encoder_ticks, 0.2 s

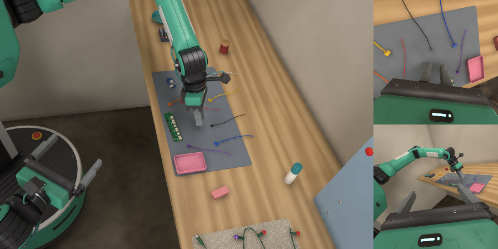R joints 45 32 -34 106 120 -61 138, 540 -28 198, -12 99 -7, 98 11 -14, 110. L joints 108 55 -119 95 -90 58 61, 676 354 37, 32 -6 -95, 32 -93 17, 22. Torso joints 503. Camera 921 -278 870, -25 56 -79, 84 53 10
2560,2408,1661,3258,3409,1355,3623,110,3281,2668,691,3131,1024,2709,2744,22,503

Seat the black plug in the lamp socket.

2559,2408,1661,3258,3409,1355,3622,110,3273,2634,692,3069,1074,2759,2786,22,503
